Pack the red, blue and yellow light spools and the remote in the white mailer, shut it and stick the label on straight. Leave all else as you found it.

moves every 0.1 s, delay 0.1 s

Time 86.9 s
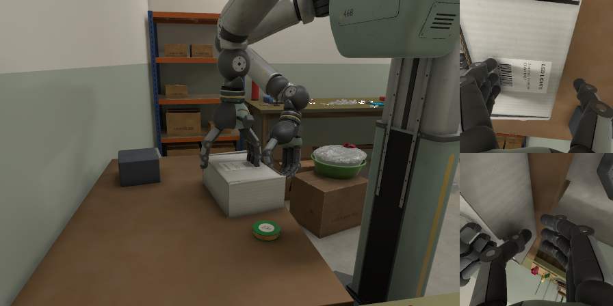C517 R531570436470579447581550529013t500484645i523515647m500515646r477515646e502483530 L501559424497600499407496464115t500567645i523435647m500434647r477435647e533450369

R505494527t500490500i500510500m500510500r500510500e519505542 L507472482t500502500i500498500e508478480
R498491536t500489500i500511500m500511500r500511500e525497556 L512469471e513474471
R492490539t500488500i500511500m500512500r500512500e532488564 L515470463
R488489540t500488500i500512500m500512500r500512500e538481565 L516474458
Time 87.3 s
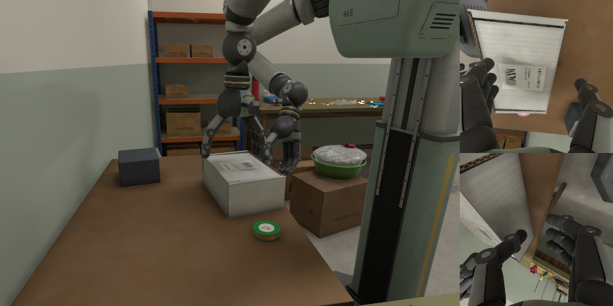C517 R531567451471579447582550529038t500472645i523528647m500528647r477528647e512482553 L505545413495600498407495464120t500570645i523432647m500432646r477432647e539439357

R484488538t500489500i500510500m500510500r500510500e539475558 L515476458
R479488538t500492500e537470549 L514478459499500500500
R476487534 L512482469
R473486532m500502500 L509488478
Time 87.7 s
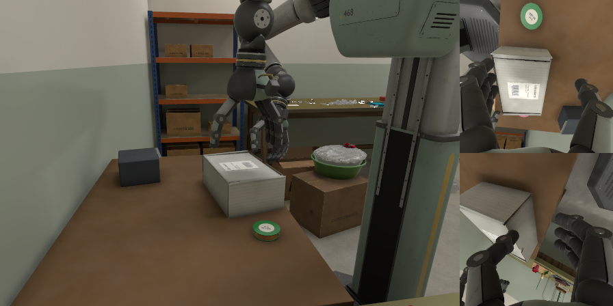C517 R524562466471579447581550529057t500462645i523537647m500537647r477537647e528469575 L511537398495600498407494464120t500570645i523432647m500432646r477432647e549432342

R473486529 L504494488
R473487527 L502498496
R479490521
R485493514
